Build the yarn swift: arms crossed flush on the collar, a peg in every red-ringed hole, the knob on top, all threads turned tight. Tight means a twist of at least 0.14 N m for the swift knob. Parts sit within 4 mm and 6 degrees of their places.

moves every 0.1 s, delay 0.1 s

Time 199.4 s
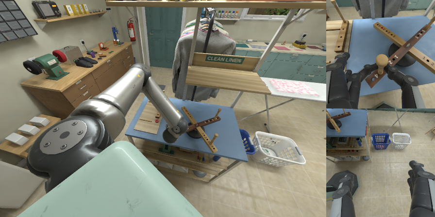C546 R651610186522573564597489479126t500425645i523574647m500574647r477574647e563537114 L530658362530567568590503457008t500515644i523423645m500489646r477422645e477562363 E542546

hold
hold
hold
hold
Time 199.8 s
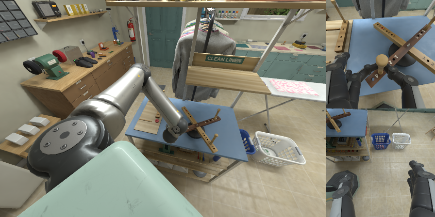C546 R651610186522573564597489479126t500425645i523574647m500574647r477574647e564537114 L530658362530567568590503457008t500515644i523423645m500489646r477422645e476562363 E542546

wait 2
Lt500487495m500521490
Lt500494498m500510496
Lt500501500m500501500
Lm500499500
Lt500501500
Lm500500499
Lt500502500i500498499m500498500r500498499
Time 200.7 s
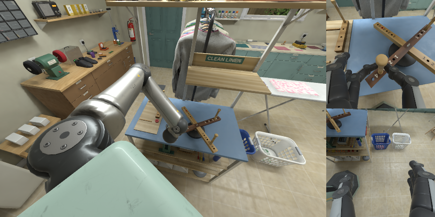C546 R651610186522573564597489479126t500425645i523574647m500574647r477574647e564537114 L530658362530567568590503457012t500517645i523423645m500487647r477422645e476562363 E542546

Lt500506500i500494497m500493500r500494497
Lt500511500i500487493m500489500r500485492
Lt500508500i500486492m500491500r500483490
Lt500504500i500483489m500495500
Li500487491r500490493
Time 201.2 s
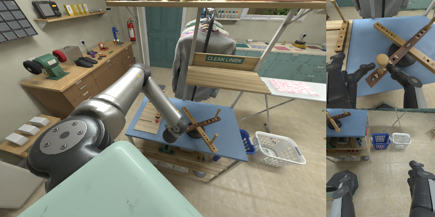C546 R651610186522573564597489479126t500425645i523574647m500574647r477574647e564537114 L530658362530567568590503457028t500524645i523412640m500478647r477410639e476562363 E542546

Li500490493r500492494
L498492498i500495496r500494495
L498481496r500496497e515486498
L497473496i500499499e529465494
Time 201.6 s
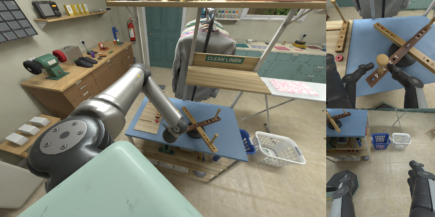C546 R651610186522573564597489479126t500425645i523574647m500574647r477574647e564537114 L530657362530567568590503457031t500525645i523398630m500477647r477400631e476562362 E542546

L496468499e530453492
L493472510501498500500e502461497
L489480524500496500500e466474505
L485490537500496500500e436488509
